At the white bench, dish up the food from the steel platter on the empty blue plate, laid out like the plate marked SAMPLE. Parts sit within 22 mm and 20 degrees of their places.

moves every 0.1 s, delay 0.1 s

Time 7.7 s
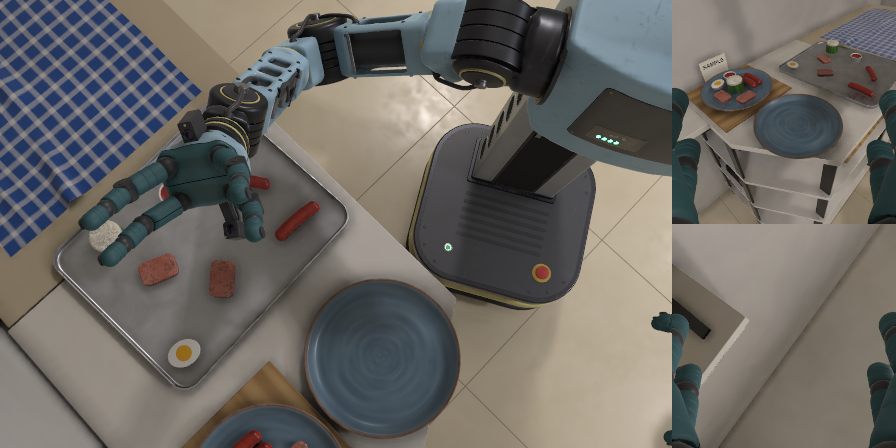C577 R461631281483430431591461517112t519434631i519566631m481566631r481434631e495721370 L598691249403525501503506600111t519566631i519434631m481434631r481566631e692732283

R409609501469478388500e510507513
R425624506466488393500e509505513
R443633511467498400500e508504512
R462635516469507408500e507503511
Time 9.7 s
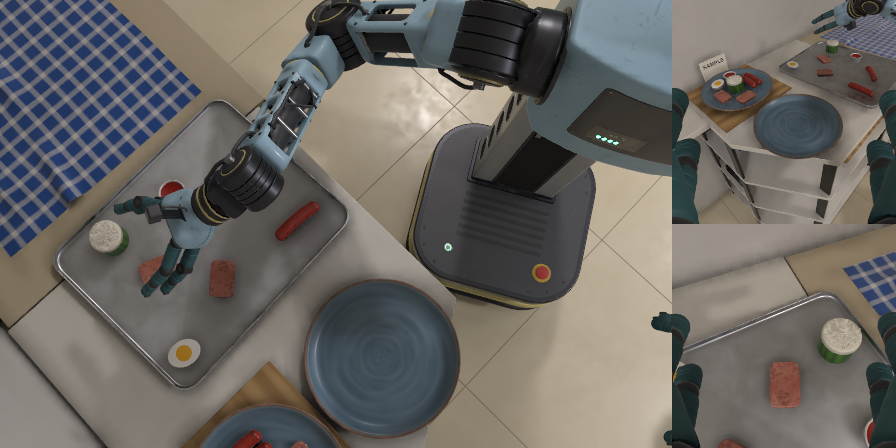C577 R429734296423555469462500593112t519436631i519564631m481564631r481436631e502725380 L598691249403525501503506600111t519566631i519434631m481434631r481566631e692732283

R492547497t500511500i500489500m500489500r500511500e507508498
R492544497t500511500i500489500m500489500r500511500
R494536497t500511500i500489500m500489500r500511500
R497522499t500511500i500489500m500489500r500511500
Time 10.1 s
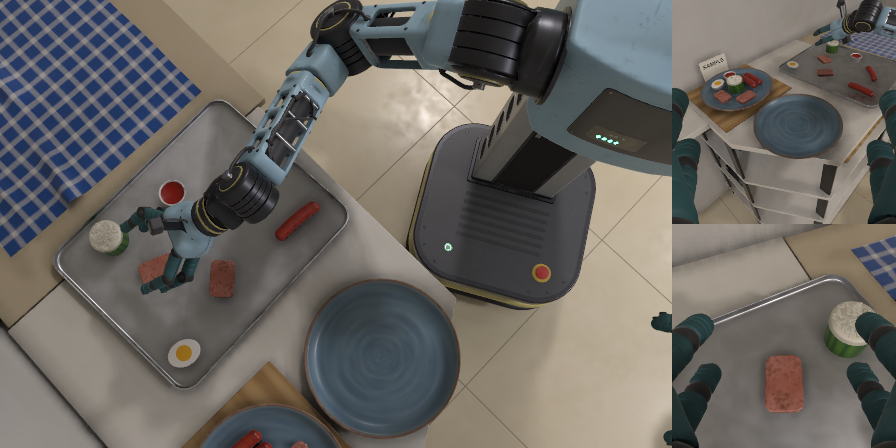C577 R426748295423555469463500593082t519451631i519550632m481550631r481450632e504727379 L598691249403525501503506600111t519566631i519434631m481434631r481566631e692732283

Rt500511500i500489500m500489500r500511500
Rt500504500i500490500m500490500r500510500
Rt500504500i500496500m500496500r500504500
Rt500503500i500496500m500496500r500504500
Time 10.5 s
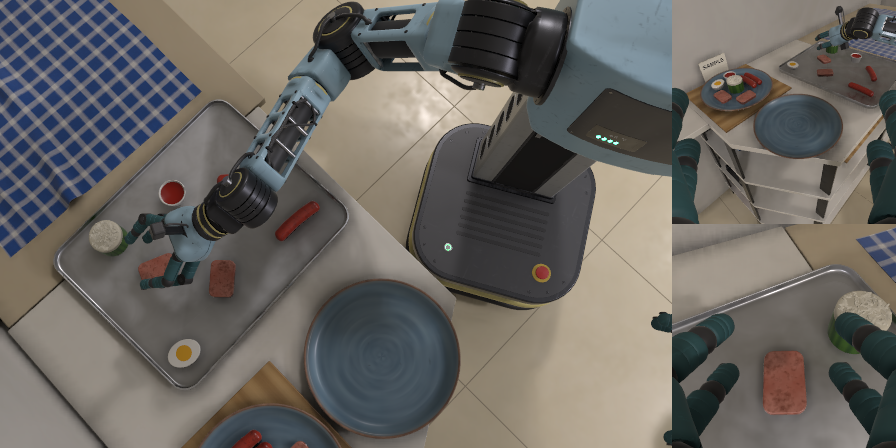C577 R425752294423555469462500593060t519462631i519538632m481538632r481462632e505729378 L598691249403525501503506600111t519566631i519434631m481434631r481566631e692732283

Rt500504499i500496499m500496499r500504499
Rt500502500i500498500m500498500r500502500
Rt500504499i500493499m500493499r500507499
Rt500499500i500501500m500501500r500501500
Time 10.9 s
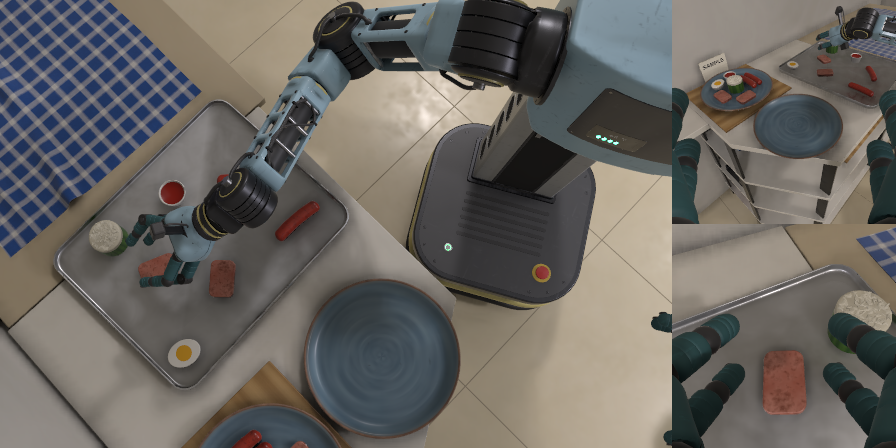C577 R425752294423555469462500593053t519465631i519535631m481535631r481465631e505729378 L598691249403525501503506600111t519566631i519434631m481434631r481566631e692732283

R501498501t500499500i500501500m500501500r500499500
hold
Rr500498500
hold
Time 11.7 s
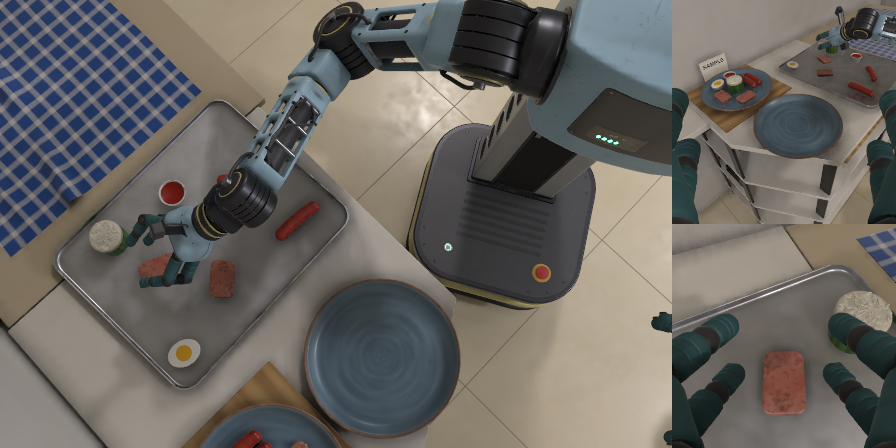C577 R425753294423555468462500592054t519465631i519535631m481535631r481465631e505729378 L598691249403525501503506600111t519566631i519434631m481434631r481566631e692732283

R493536497500499501500e503506493
R497534499
R499527500
R501517501
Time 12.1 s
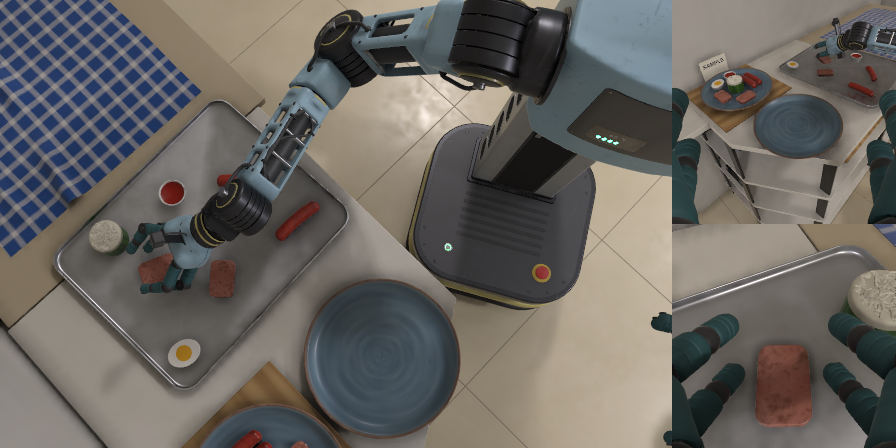C577 R422764293423555468461500592054t519465631i519535631m481535631r481465631e506730376 L598691249403525501503506600111t519566631i519434631m481434631r481566631e692732283

hold
hold
hold
hold
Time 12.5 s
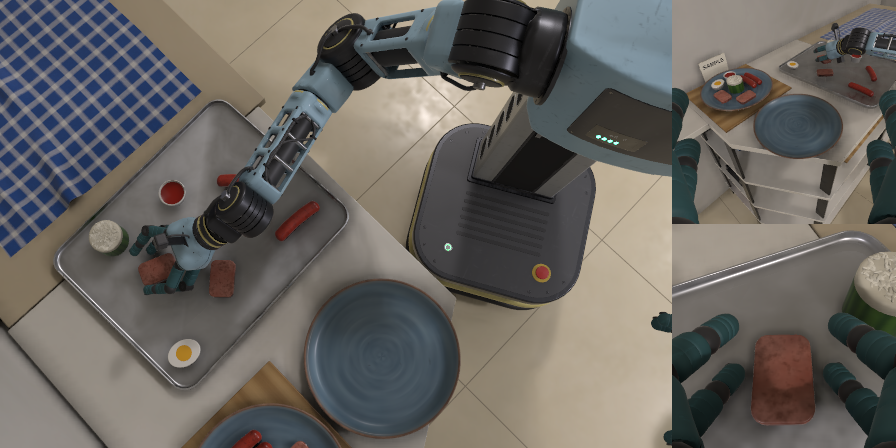C577 R422767293423555468461500592054t519465631i519535631m481535631r481465631e507732375 L598691249403525501503506600111t519566631i519434631m481434631r481566631e692732283

Rt500505500i500495500m500495500r500506500
Rr500510500
Rt500505500i500495500m500495500r500505500
Rt500505500i500495500m500495500r500505500
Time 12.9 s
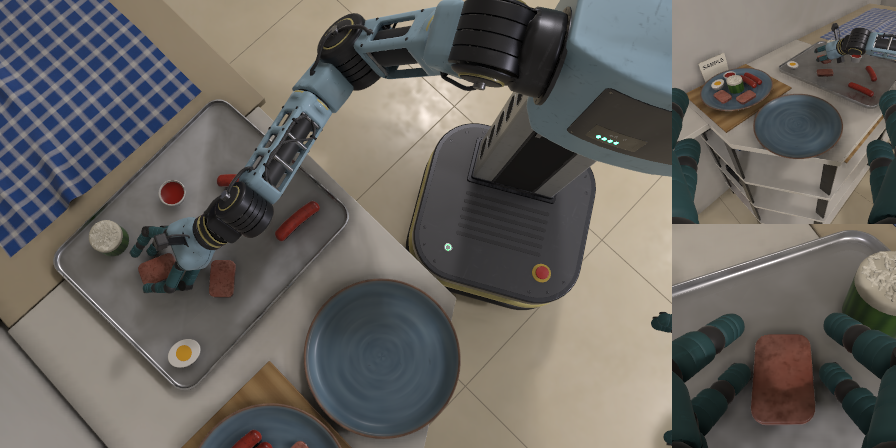C577 R422767293423555468461500592046t519469631i519531631m481531631r481471631e507732375 L598691249403525501503506600111t519566631i519434631m481434631r481566631e692732283

Rt500505500i500495500m500495500r500504500
Rt500501500i500498500m500498500r500503500
Rt500504499i500493498m500493498r500508498
Rt500507498i500488497m500487497r500514496
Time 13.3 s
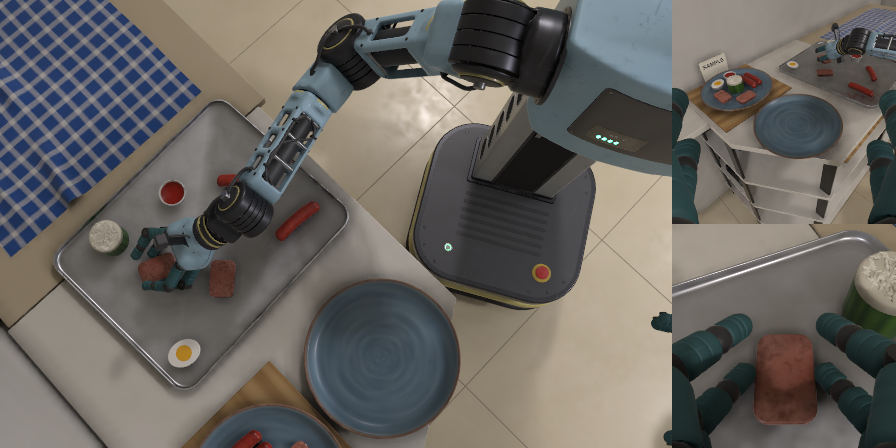C577 R422767293423555468461500592038t519473631i519527631m481529631r481473631e507732375 L598691249403525501503506600111t519566631i519434631m481434631r481566631e692732283

Rt500510497i500484495m500483495r500517495
Rt500507498i500488497
R501497500t500496501i500507502m500498500r500500501
R501488500t500493503m500498501
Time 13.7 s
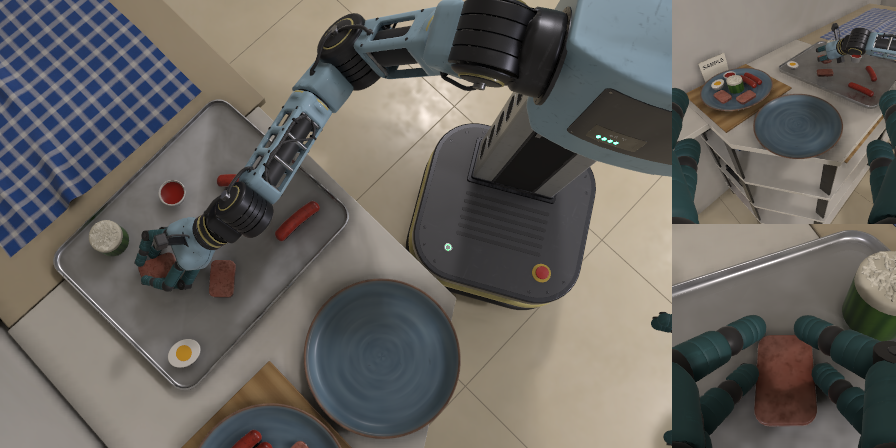C577 R422767293423555468461500592015t519482628i519513627m481527631r481475631e507732375 L598691249403525501503506600111t519566631i519434631m481434631r481566631e692732283

R502476500
R508466498m500496500r500502500e494492506
R515462495r500503500e494492505
R519468493m500495499r500504499
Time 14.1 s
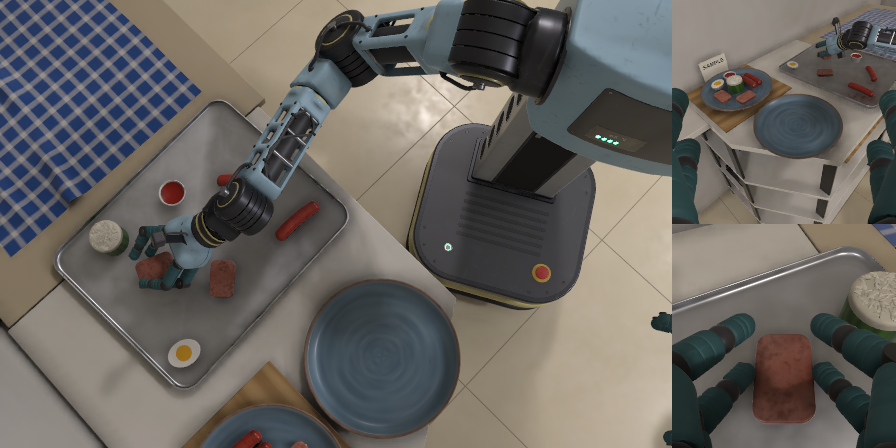C577 R423760293423555468461500592033t519475631i519524631m481527632r481472632e506731376 L598691249403525501503506600111t519566631i519434631m481434631r481566631e692732283

R520478492r500505499
R515488494m500495499
Rr500506498
R504497499m500494499
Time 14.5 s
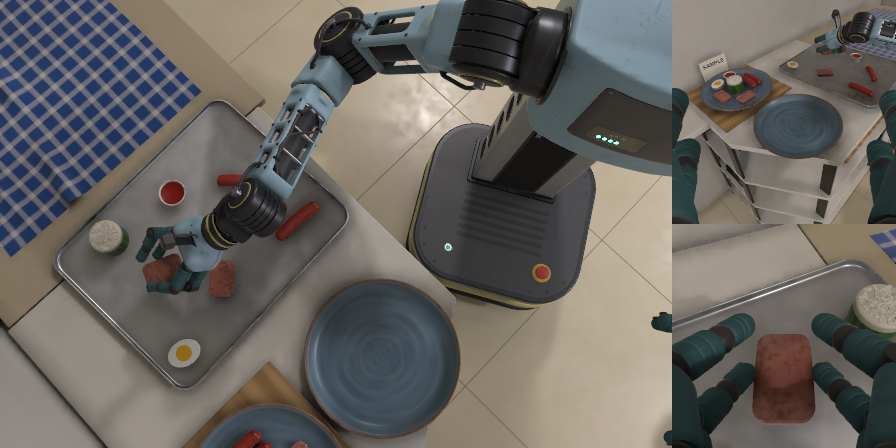C577 R429753291423555468461499592034t519475631i519525631m481527632r481472632e506730377 L598691249403525501503506600111t519566631i519434631m481434631r481566631e692732283

hold
Rr500506499
Rr500507499
R503499500m500493499 L502500500
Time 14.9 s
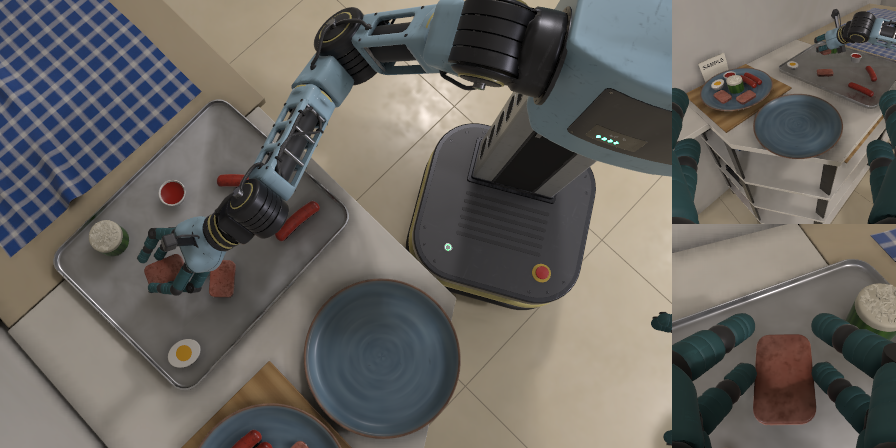C577 R429753290423555468461500592034t519475631i519525631m481527632r481473631e506730376 L598691249403525501503506600111t519566631i519434631m481434631r481566631e692732283

R512499496500499500500m500493498 L509500496500498500500
R524498490m500492498r500507499e504504499 L517499490500495500500
R539497484500497500500e506506498 L528499483500490500500
R551495478500496500500m500492498r500508498e508508496 L536499477500486500500
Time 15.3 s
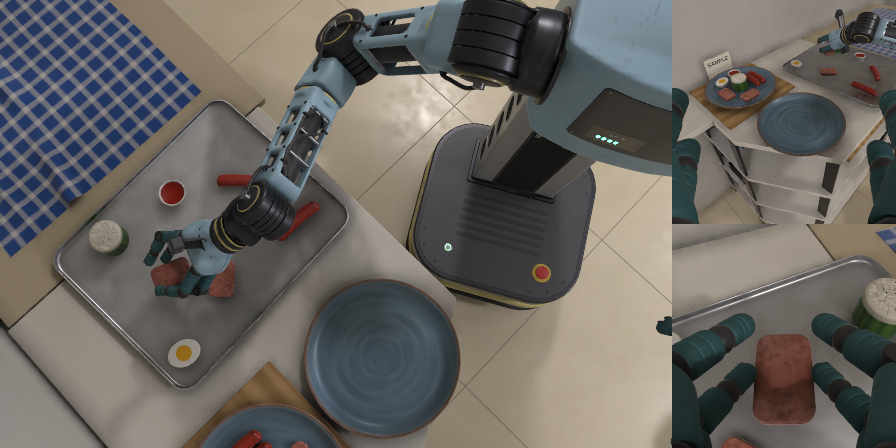C577 R433753289423555467460500592034t519475631i519525631m481526631r481473631e507731376 L600691247403525498500506600111t519566631i519434631m481434631r481566631e693732284

R560495474500495500500r500509498e509510494 L540500475500485500500
R564495472499494500500m500492498e509512491 L539500475500485500500
R566496472499494500500r500509498e509512489 L532500479500488500500
R567496471500493499500r500510498e509512486 L524500484500491500500
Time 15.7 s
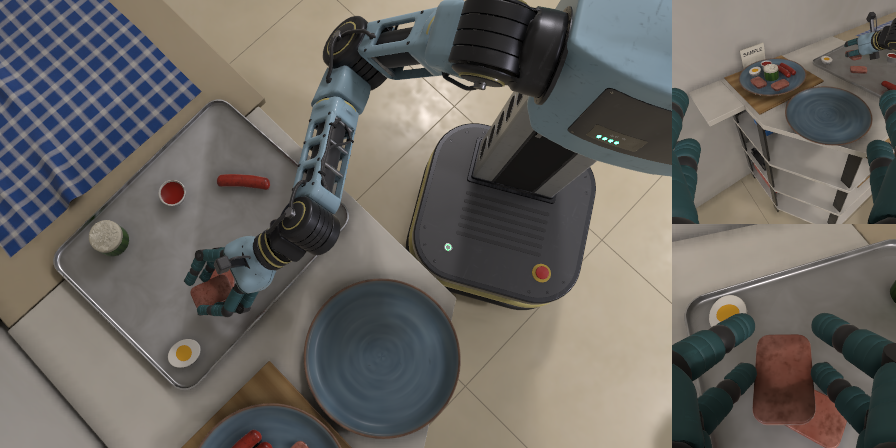C577 R451752280425555463455500590034t519475631i519525631m481526631r481473631e509733375 L612691239405525484484505599111t519566631i519434631m481434631r481566631e698731289

R567496471500493499500m500491498e509512482 L515499491
R567496471500492499500e510513480
R567497471500492500500e511514477
R566498471500492500500r500511497e513515475
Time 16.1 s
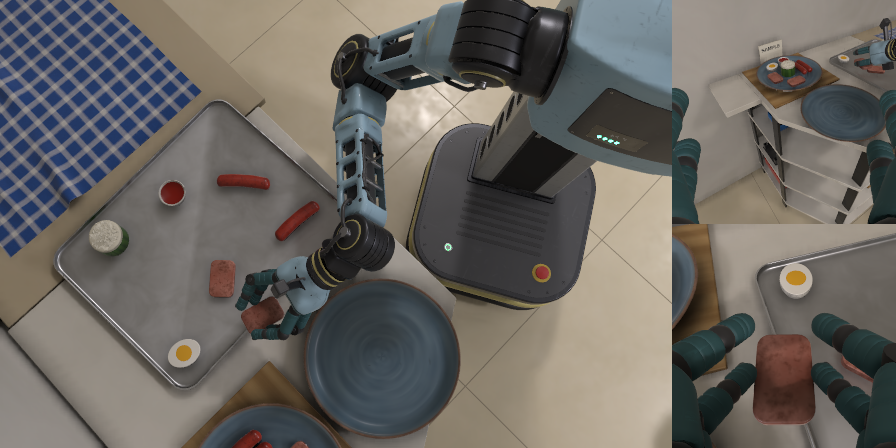C577 R472751271428555458449500586034t519475631i519525631m481526631r481473631e512737370 L617691236406525478479505598111t519566631i519434631m481434631r481566631e700731292

R567499471500492500500m500490497e515515472
R567500471500492499500e518515471
R567500471499492499500e521514469
R567500471499492499500e523514468
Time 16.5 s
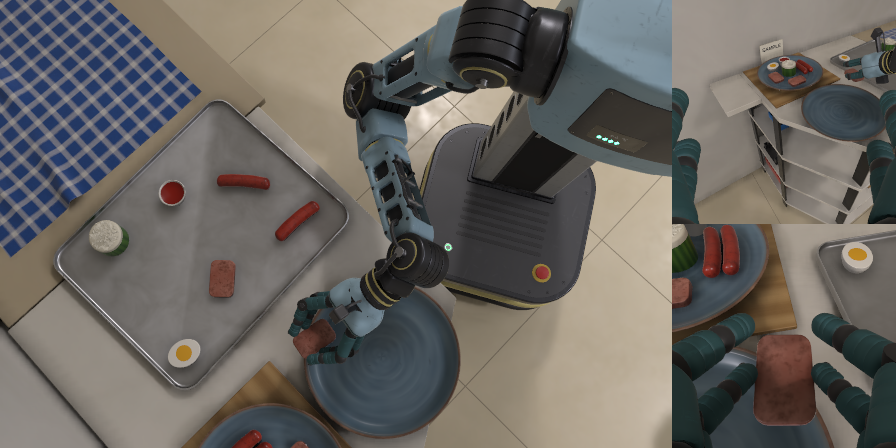C577 R493751262432555452442499582034t519475631i519525631m481526631r481474631e517742361 L617691236406525478479505598111t519566631i519434631m481434631r481566631e700731291

R567501471500492500500r500511497e526513466
R566502471500493500500m500489497e528511466
R565508472500494500500e529509468
R560515474500494500500r500512497e529507473
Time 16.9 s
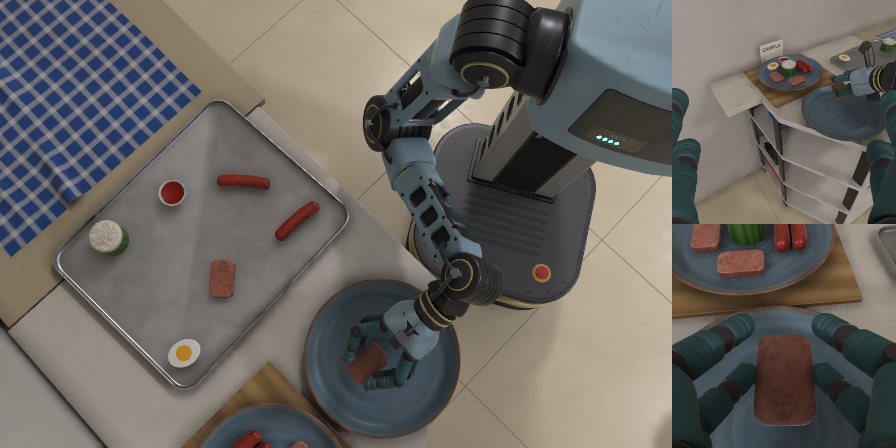C577 R514751252435555447436499577034t519475631i519525631m481526631r481474631e525746351 L617691236406525478479505598111t519566631i519434631m481434631r481566631e700731291

R548526480m500488498e523505483
R533533487
R518533493
R508528498
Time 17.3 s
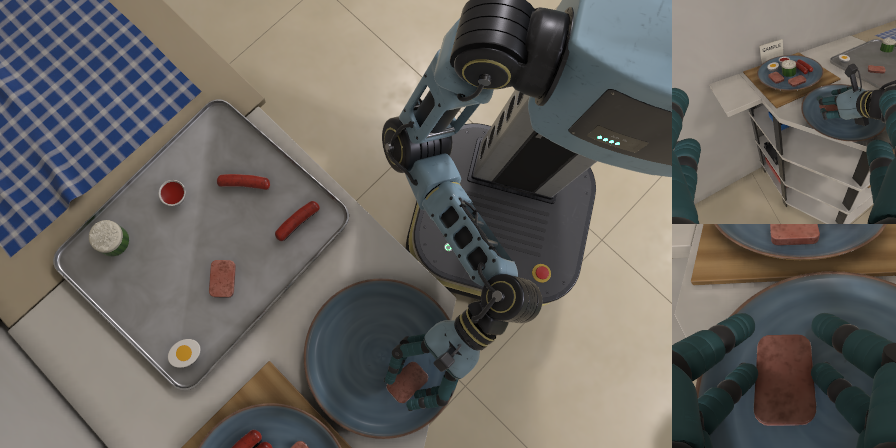C577 R528759246437555445434499575034t519475631i519525631m481526631r481474631e533748344 L617691236406525478479505598111t519566631i519434631m481434631r481566631e700731291

R503518500m500487497
hold
hold
Rr500513497
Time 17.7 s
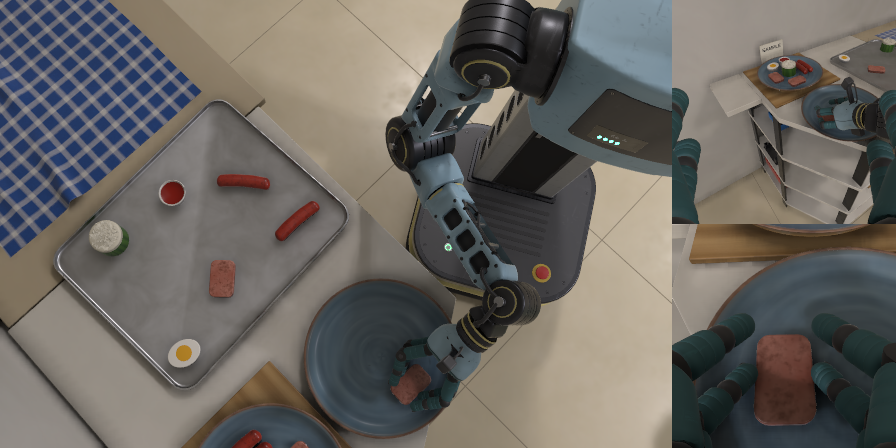C577 R530765245438555444433499574034t519475631i519525631m481526631r481474631e534749345 L617691236406525478479505598111t519566631i519434631m481434631r481566631e700731291

hold
Rm500486496
hold
hold
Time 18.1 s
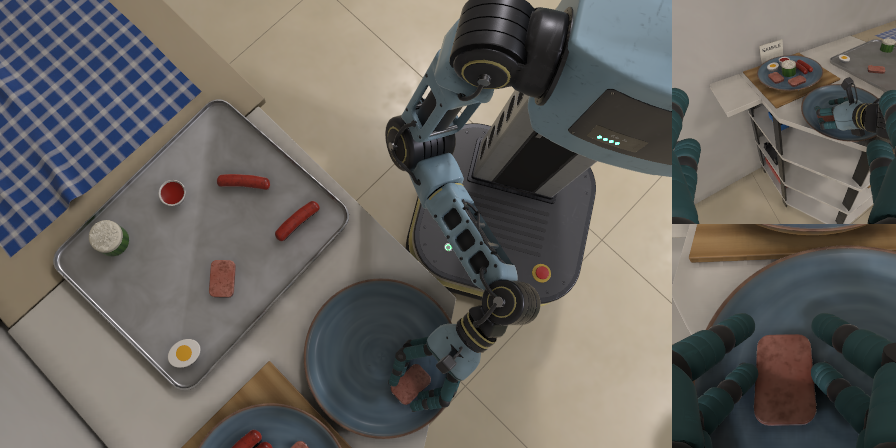C577 R530765245438555444433499574034t519475631i519525631m481526631r481474631e534749345 L617691236406525478479505598111t519566631i519434631m481434631r481566631e700731292

R499500501
Rm500486496r500514497 L499499502
hold
R499500501
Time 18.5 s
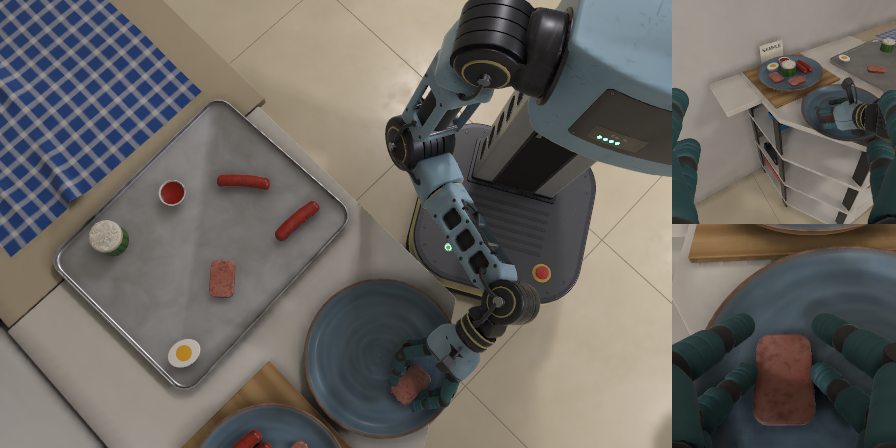C577 R530765245438555444433499574034t519475631i519525631m481526631r481474631e534749345 L617691236406525478479505598111t519566631i519434631m481434631r481566631e700731292

Rm500486496
hold
Rr500515496
hold
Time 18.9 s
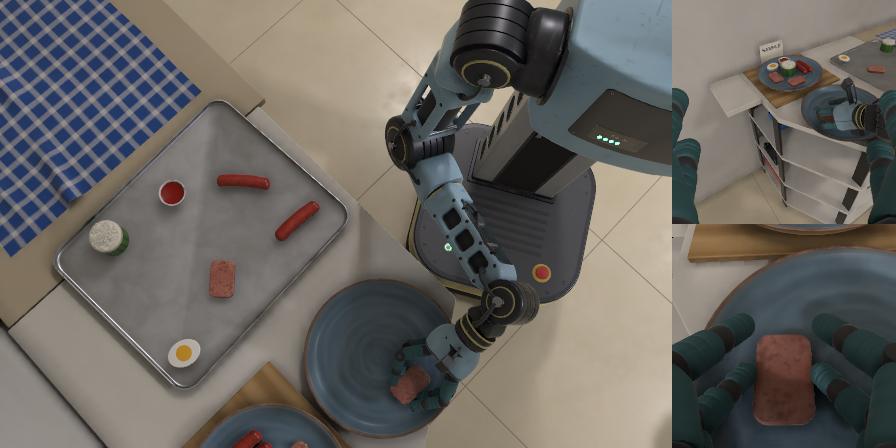C577 R529765245438555444433499574034t519475631i519525631m481526631r481474631e534749345 L617691236406525478479505598111t519566631i519434631m481434631r481566631e700731291

Rt500490500i500511500m500497498r500504498
Rm500499498r500502498
Rm500500498r500500498
Rm500501499r500499499
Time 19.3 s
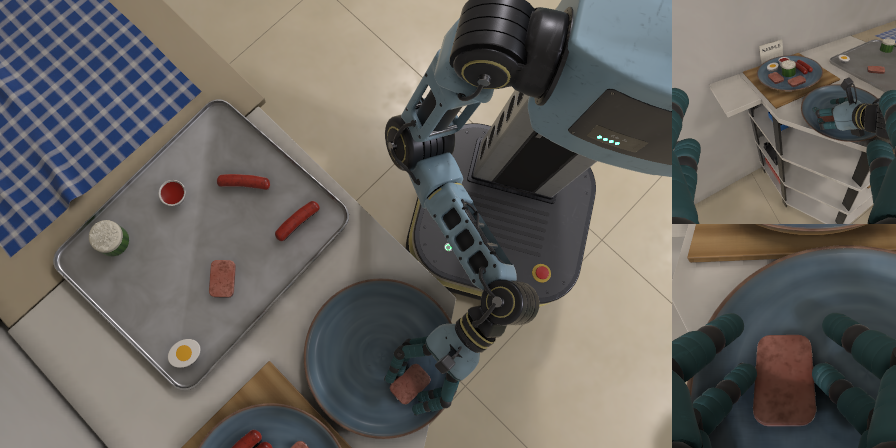C577 R529765245438555444433499574050t519467632i519533631m481527630r481473631e534749345 L617691236406525478479505598111t519566631i519434631m481434631r481566631e700731291

Rm500502500r500498500
Rm500503500r500497500
Rm500504501r500495501
Rm500506501r500494501
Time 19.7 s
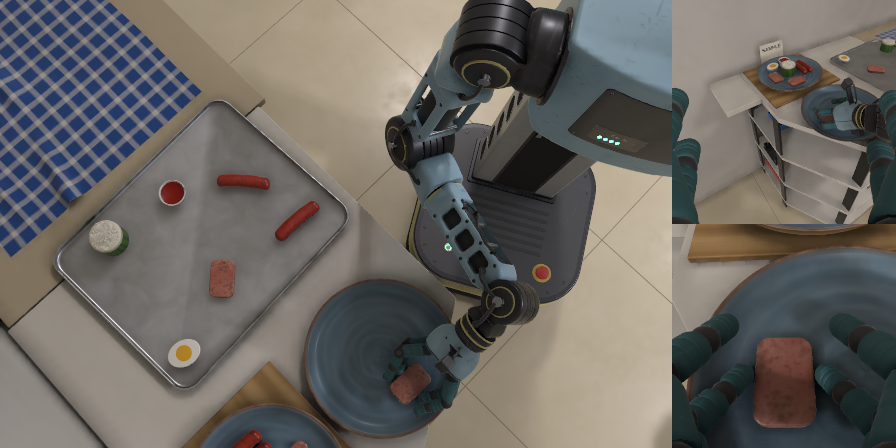C577 R529765245438555444433499574054t519465631i519535631m481530630r481471630e534749345 L617691236406525478479505598111t519566631i519434631m481434631r481566631e700731291

Rr500495501
hold
Rr500498500
hold
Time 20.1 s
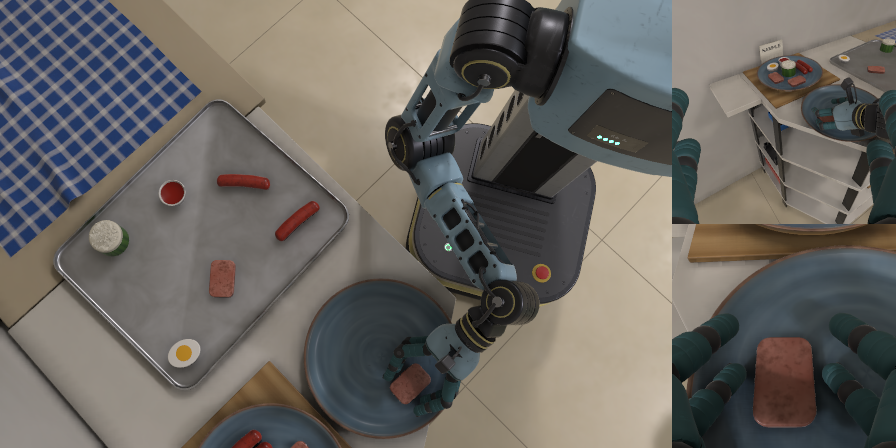C577 R530765245438555444433499574054t519465631i519535631m481534631r481466631e534749345 L617691236406525478479505598111t519566631i519434631m481434631r481566631e700731291

R499493501
R498481502m500501500
R490468503e493498495
R476459505500501499500e486496495
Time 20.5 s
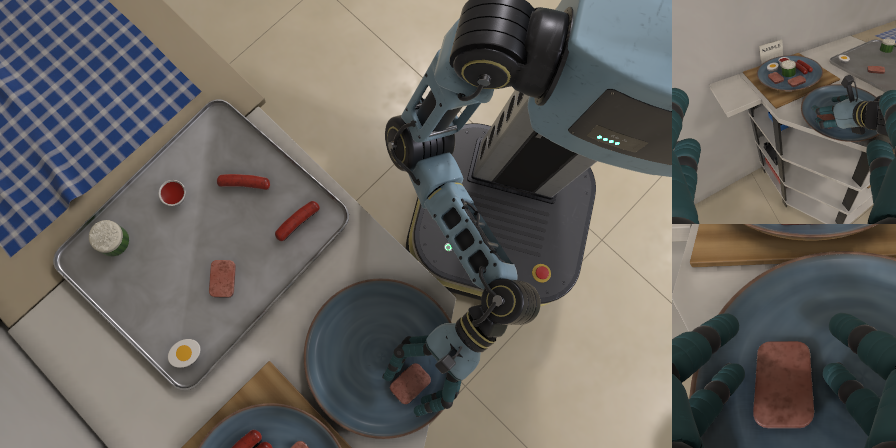C577 R529763245438555444433500574054t519465631i519535631m481535631r481465631e534749345 L617691236406525478479505598111t519566631i519434631m481434631r481566631e700731291

R459462507501502498500e479494498
R444472509501503497500e474493504
R434483510502504497500e472492509
R428489511502504497500e471490512
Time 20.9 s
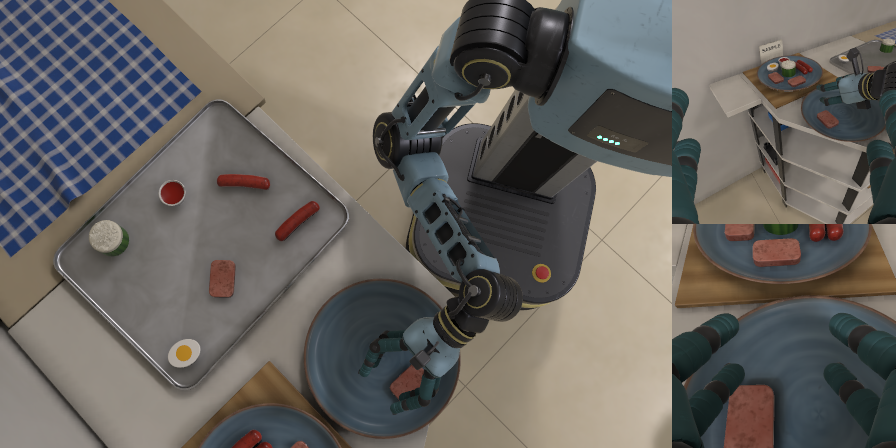C577 R517752247438557446434500575054t519465631i519535631m481535631r481465631e529747345 L617691236406525478479505598111t519566631i519434631m481434631r481566631e700731291

R426492512502505497500e472489511
R426494512502505497500e473488510
R426495512503505497500e474488508
R426496512503505496500e475487505
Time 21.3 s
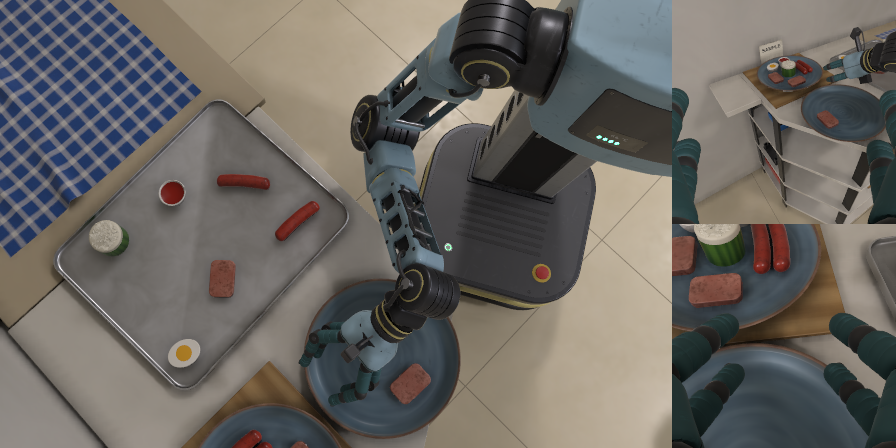C577 R494750250438561450438501578054t519465631i519535631m481535631r481465631e520744348 L617691236406525478479505598111t519566631i519434631m481434631r481566631e700731292

R426498512503505496500e477487503
R426499512502506496500e478486501
R427499512502505497500e478486499
R426500512502505497500e478485497
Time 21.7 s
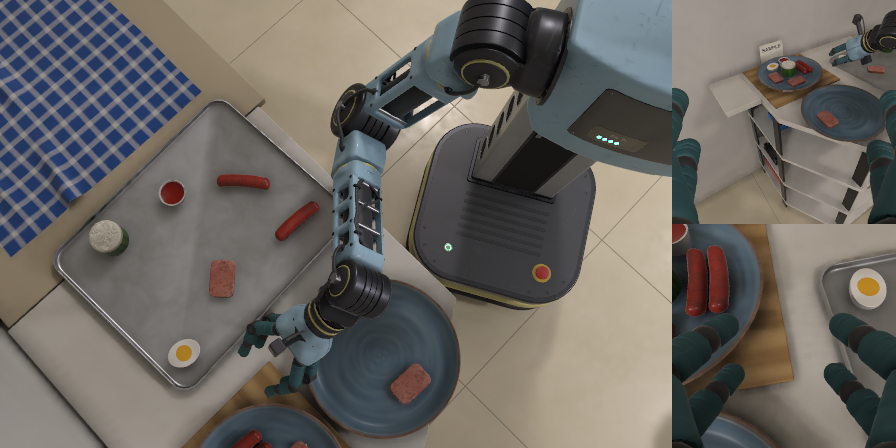C577 R470750254438565456442501582054t519465631i519535631m481535631r481465631e512740350 L617691236406525478479505598111t519566631i519434631m481434631r481566631e700731291

R428501512502504497500e479484495
R431500511502504497500e480484493
R441500510502503498500e483485493
R454500508e487488493
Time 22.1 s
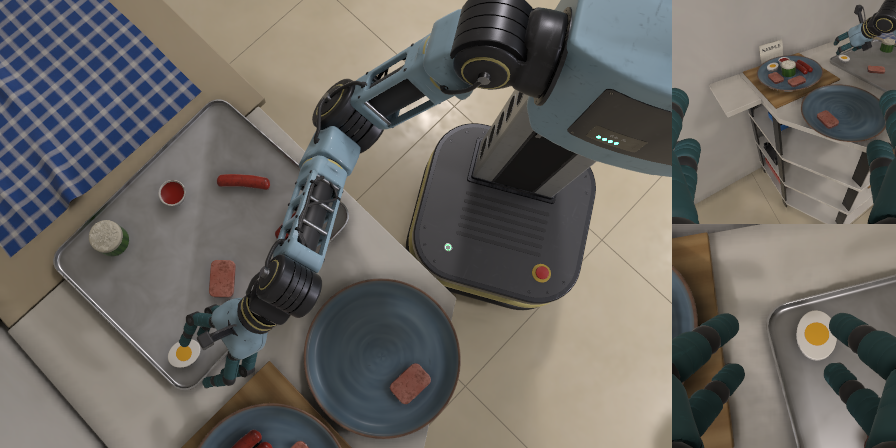C577 R448750257439569460446501584054t519465631i519535631m481535631r481465631e505735349 L617691236406525478479505598111t519566631i519434631m481434631r481566631e700731291

R469500506501502500500e491491495
R483500504
hold
hold
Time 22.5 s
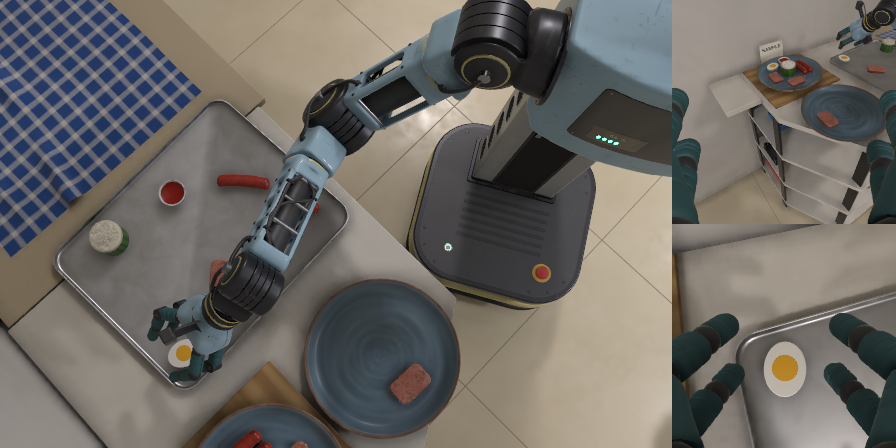C577 R438750259439570462448500585054t519465631i519535631m481535631r481465631e502732347 L617691236406525478479505598111t519566631i519434631m481434631r481566631e700731291

hold
hold
hold
hold
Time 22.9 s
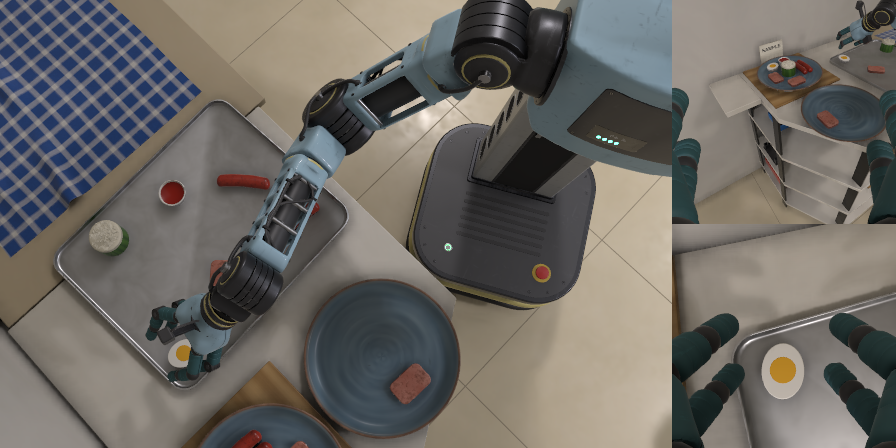C577 R437750259439569462448500585054t519465631i519535631m481535631r481465631e501732347 L617691236406525478479505598111t519566631i519434631m481434631r481566631e700731291

R502499500
hold
hold
hold
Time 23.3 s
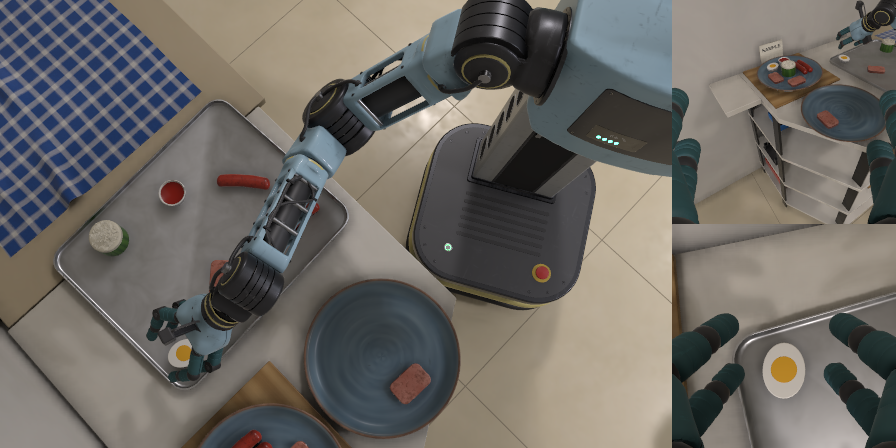C577 R438750259439569463448500585054t519465631i519535631m481535631r481465631e502732347 L617691236406525478479505598111t519566631i519434631m481434631r481566631e700731291

hold
R497509499
R493519496500501500500
R492530496
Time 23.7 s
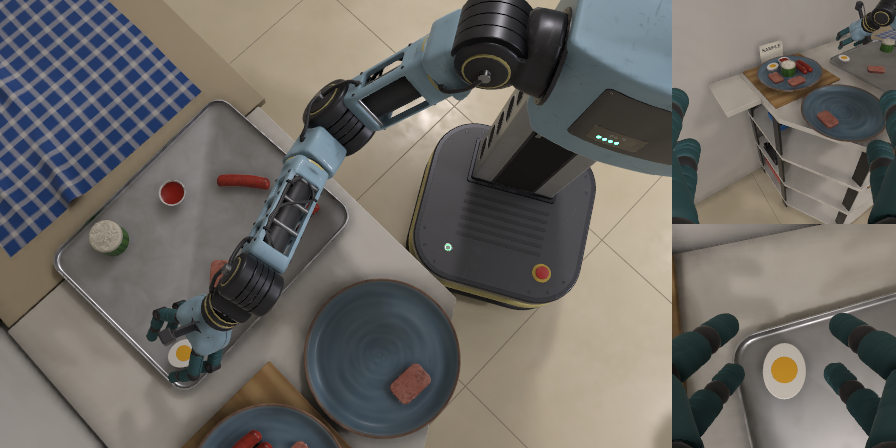C577 R437752259439569463448500585054t519465631i519535631m481535631r481465631e502732347 L617691236406525478479505598111t519566631i519434631m481434631r481566631e700731291

R494536497
R498534499500501500500
R500528500
R501517501
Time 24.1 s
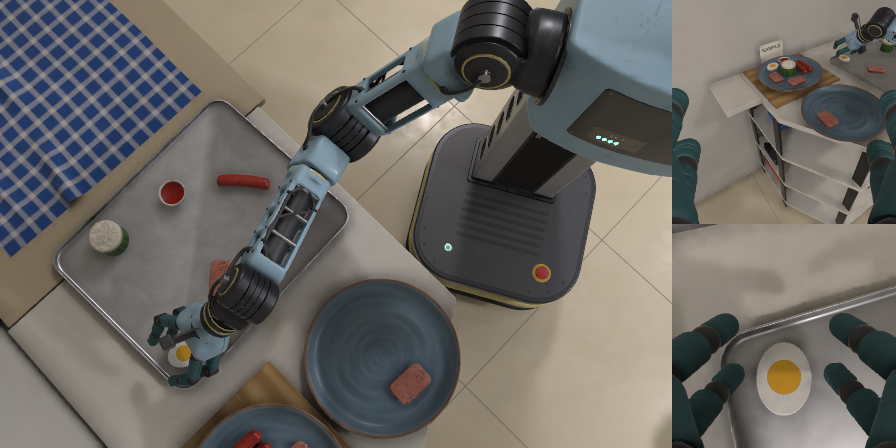C577 R435762257438570463449500586054t519465631i519535631m481535631r481465631e504733345 L617691236406525478479505598111t519566631i519434631m481434631r481566631e700731291

hold
hold
hold
hold
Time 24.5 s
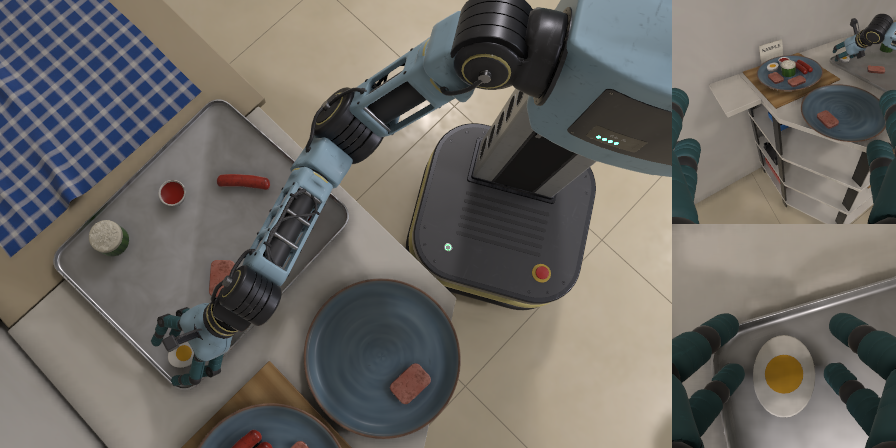C577 R435766257438570464449500586054t519465631i519535631m481535631r481465631e505734345 L617691236406525478479505598111t519566631i519434631m481434631r481566631e700731291

Rt500505499i500494500m500494500r500506500
Ri500490500m500490500r500510500
Rt500505500i500495500m500495500r500505500
Rt500505500i500495500m500495500r500505500
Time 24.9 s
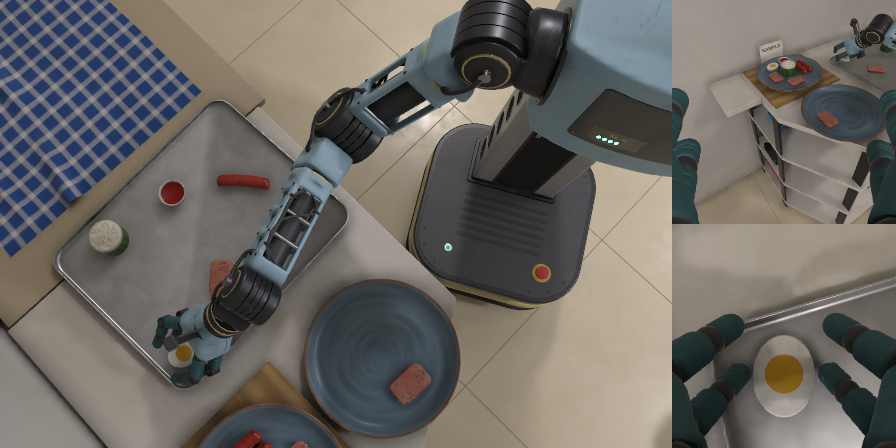C577 R435766257438570464449500586044t519469631i519530631m481530631r481470631e505734345 L617691236406525478479505598111t519566631i519434631m481434631r481566631e700731291

Rt500504500i500496500m500496500r500504500
Rt500501500i500498500m500498500r500502500
Rt500503499i500494499m500493499r500508498
Rt500506498i500489497m500487497r500514496
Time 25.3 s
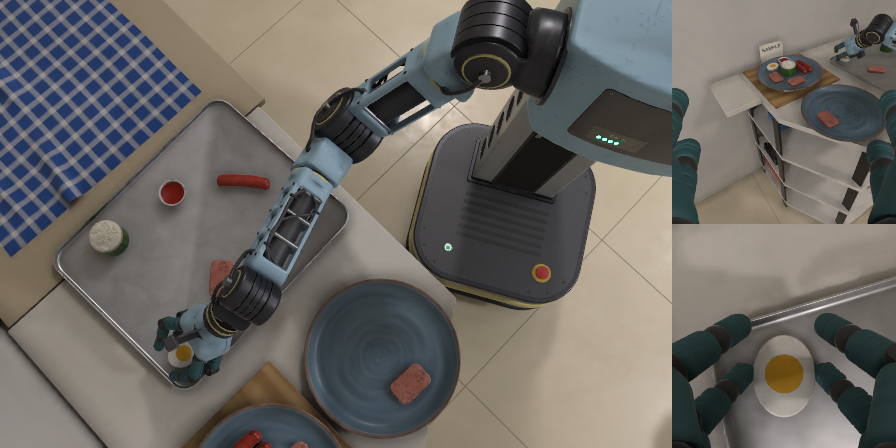C577 R435765257438570464449500586037t519473631i519526631m481528631r481472631e505734345 L617691236406525478479505598111t519566631i519434631m481434631r481566631e700731291

Rt500509498i500485496m500483495r500517495
hold
R500497500i500494498m500484496
R501488500t500494502i500511503m500498500r500502500
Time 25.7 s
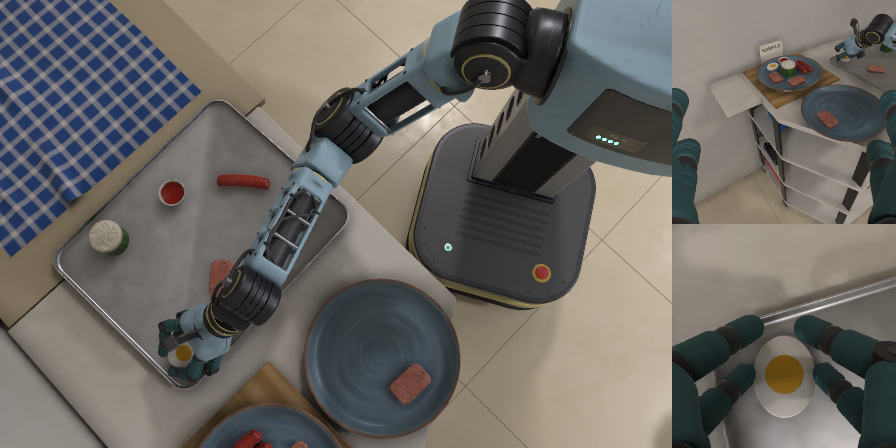C577 R435766257438570464449500586016t519481629i519513627m481527631r481473631e505734345 L617691236406525478479505598111t519566631i519434631m481434631r481566631e700731291

R502477500i500513504
R508466499m500497501r500503501e493494500
R515462498t500498501m500496500
R520468496m500495500r500505500
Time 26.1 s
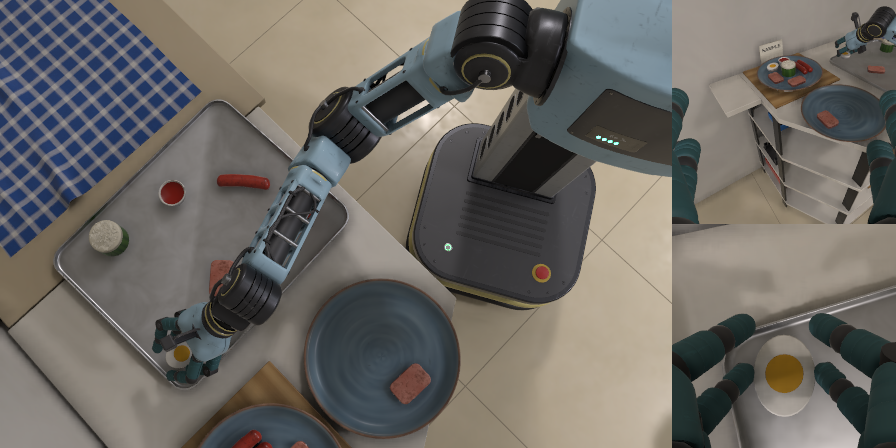C577 R436759257438569464449500586033t519475631i519524631m481528632r481472632e504734345 L617691236406525478479505598111t519566631i519434631m481434631r481566631e700731291

R521478496m500494499
R516488497r500506499
Rm500494499
Rm500493499
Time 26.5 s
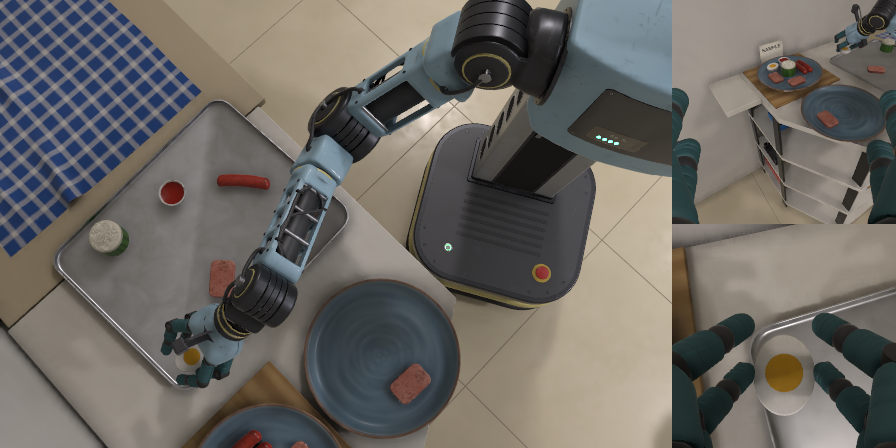C577 R442752256438569464449500586034t519475631i519525631m481528632r481472632e504733345 L617691236406525478479505598111t519566631i519434631m481434631r481566631e700731291

Rm500493498r500507498
Rm500492498
Rr500508498
R502499500m500492498
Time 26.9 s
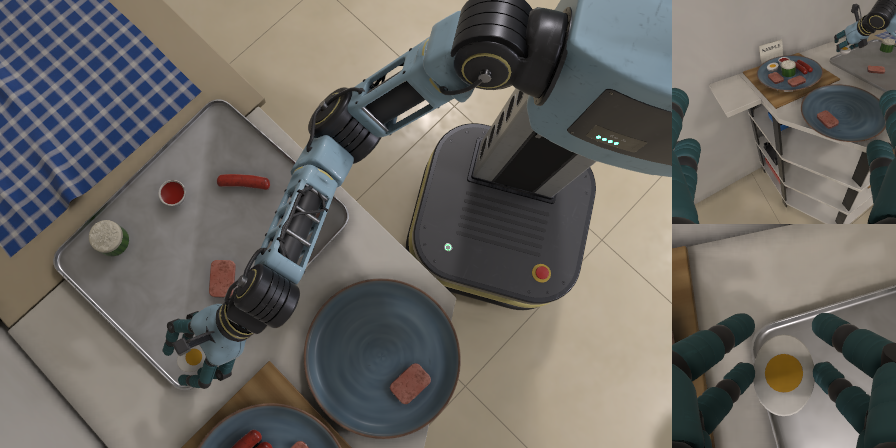C577 R442752256438570464449500586034t519475631i519525631m481527632r481472632e504733344 L617691236406525478479505598111t519566631i519434631m481434631r481566631e700731291

R508499499500496500500r500509498
R515498498500491500500m500491498
R523497497500485500500r500510498
R528497496499480500500m500491497r500510497
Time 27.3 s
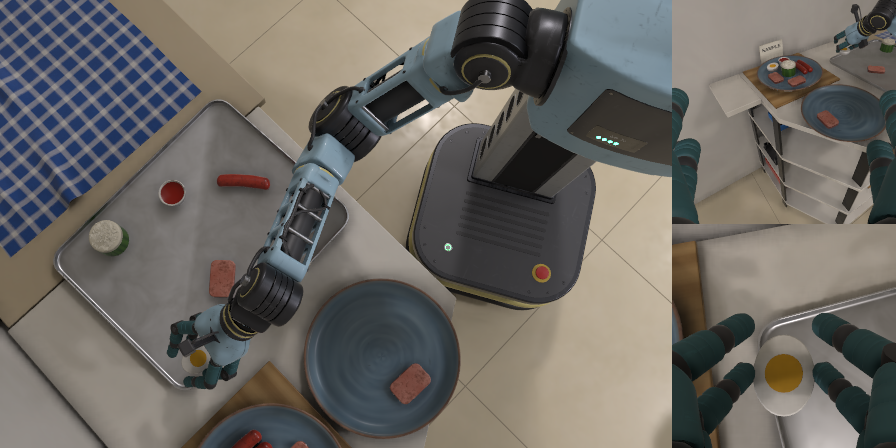C577 R445752255440570461445500583034t519475631i519525631m481527632r481473632e504734345 L617691236406525478479505598111t519566631i519434631m481434631r481566631e700731291

R530497495499477500500m500490497r500511497e496498521
R530497495500475500500
R529497495500475500500r500511497
R528497495500474500500m500489498
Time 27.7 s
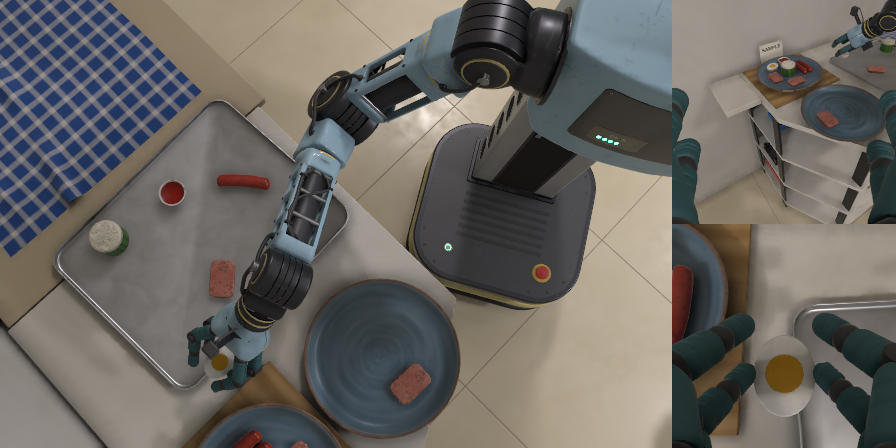C577 R454751253451569447427500568034t519475631i519525631m481527631r481473631e503734352 L617691236406525478479505598111t519566631i519434631m481434631r481566631e700731291

R527497495500474499500m500488497r500511497
R526498496500474499500r500512497
R526497496500474499500
R525498496500474500500m500487497
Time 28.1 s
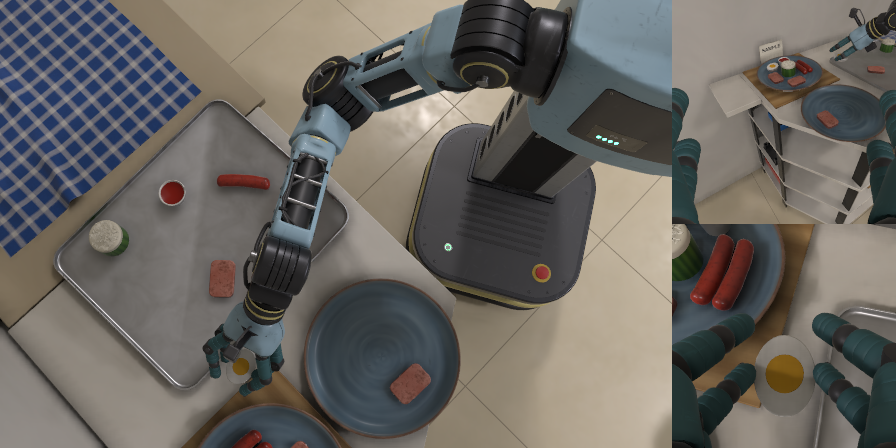C577 R463750251467570436411500546034t519475631i519525631m481527631r481473631e501732357 L617691236406525478479505598111t519566631i519434631m481434631r481566631e700731291

R524497496499473500500r500513497e489487509
R523498496499473500500m500486497
R523498496499474499500
R522498496500474499500
